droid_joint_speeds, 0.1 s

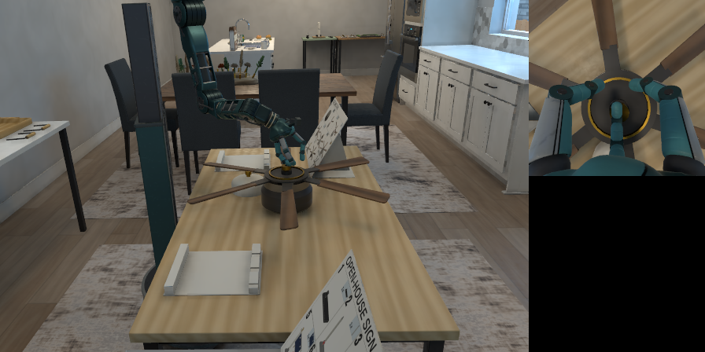R joints 60 10 89 49 -62 92, 397 -381 186, 32 -38 -87, -94 -21 -26, 41, tips 0 -30 152, 26 15 153, -22 13 151. Torso joints 811. Base. Camera 47 -1825 723, 15 92 -37, 98 -18 -3

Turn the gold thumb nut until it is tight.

[0.17, -0.11, 0.16, 0.07, -0.16, -0.09, 0.67, 0.000, 0.000, 0.000, 0.000, 0.000, 0.000, -0.009, 0.010, 0.001, 0.000, 0.000, 0.000, 0.00]
